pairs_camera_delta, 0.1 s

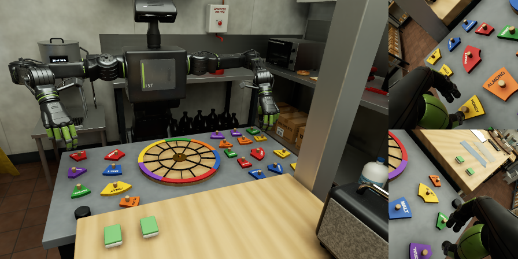R -400 45 789, 2 92 40, 65 29 -70, 22, tips 15 28 124, 24 65 125, 6 65 125, -10 40 66, -21 39 60. L 309 -11 1106, -3 90 44, -18 -44 88, 22, tips 15 -28 124, 24 -65 125, 6 -66 125, -10 -40 66, -21 -39 60. Base. Camera 522, 3 -90 -43

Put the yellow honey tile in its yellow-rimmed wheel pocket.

R: position x=+0 y=+0 z=+0 thumb thumb_x=+0 thumb_y=+0 thumb_z=+0 middle middle_x=+0 middle_y=+0 middle_z=+0 little little_x=+0 little_y=+0 little_z=-1 | L: position x=-2 y=+22 z=+12 rotation rx=-0.1 ry=+0.0 rz=+0.0 grip=-1 thumb thumb_x=+0 thumb_y=+0 thumb_z=+0 index index_x=+0 index_y=+1 index_z=+0 middle middle_x=+1 middle_y=+0 middle_z=+0 ring ring_x=+0 ring_y=+0 ring_z=+0 little little_x=+0 little_y=+0 little_z=-1 | base forward=+0 left=+0 turn_left=+0.0
